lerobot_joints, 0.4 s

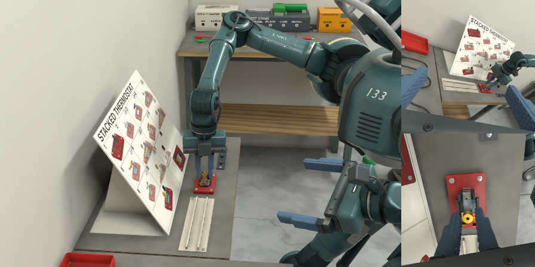R joints 113 33 -124 101 -74 67 162, 463 -157 46, 1 0 -100, -97 23 -1, 20. L joints 22 36 33 122 -83 91 2, 414 292 269, 60 -77 -23, -67 -64 37, 110. Torso joints 295. Base. Camera 757 943 754, -22 -86 -46, -96 26 -2
{"right_j1.pos": 113.1, "right_j2.pos": 33.3, "right_j3.pos": -123.6, "right_j4.pos": 101.1, "right_j5.pos": -74.1, "right_j6.pos": 67.1, "right_j7.pos": 162.3, "right_grip.pos": 18, "left_j1.pos": 21.6, "left_j2.pos": 36.1, "left_j3.pos": 32.5, "left_j4.pos": 122.1, "left_j5.pos": -82.8, "left_j6.pos": 90.5, "left_j7.pos": 1.8, "left_grip.pos": 100, "t1.pos": 295.2, "forward.pos": 0.0, "left.pos": 0.0, "turn_left.pos": 0.0}

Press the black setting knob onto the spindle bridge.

{"right_j1.pos": 112.2, "right_j2.pos": 33.9, "right_j3.pos": -122.4, "right_j4.pos": 101.2, "right_j5.pos": -74.8, "right_j6.pos": 67.9, "right_j7.pos": 151.0, "right_grip.pos": 25, "left_j1.pos": 21.7, "left_j2.pos": 36.1, "left_j3.pos": 32.5, "left_j4.pos": 122.1, "left_j5.pos": -82.9, "left_j6.pos": 90.5, "left_j7.pos": 1.8, "left_grip.pos": 100, "t1.pos": 295.2, "forward.pos": 0.0, "left.pos": 0.0, "turn_left.pos": 0.0}
